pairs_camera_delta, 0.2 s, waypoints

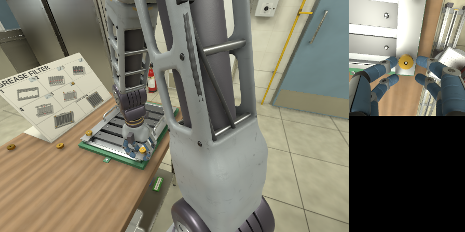R -126 137 598, 0 79 61, 97 14 -19, 32, tips 19 -24 147, 18 24 147, -18 23 147, -18 -24 147. Base. Camera 535, 0 -79 -62

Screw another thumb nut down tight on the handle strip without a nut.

position x=-1 y=+0 z=+0 rotation rx=+0.0 ry=-0.2 rz=-0.2 grip=+1 thumb thumb_x=+0 thumb_y=+0 thumb_z=+0 index index_x=+0 index_y=+0 index_z=+0 middle middle_x=+0 middle_y=+0 middle_z=+0 ring ring_x=+0 ring_y=+0 ring_z=+0 | base forward=+0 left=+0 turn_left=+0.0
